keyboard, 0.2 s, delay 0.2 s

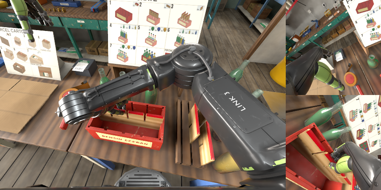R -89 437 261, 38 92 -1, 9 -2 100, 1, tips 14 38 124, 23 55 125, 6 53 125, -10 43 56, -22 42 51. L -341 184 423, 0 100 -1, 1 -1 -100, 96, tips 15 12 123, 21 -106 124, 4 -106 125, -13 -107 122, -28 -104 102. Base. Head 0 52. Camera 600, 0 79 62, 100 0 0

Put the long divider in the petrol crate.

R> f11 x1 thumb 1 -5 2 index 0 2 1 middle 1 2 1
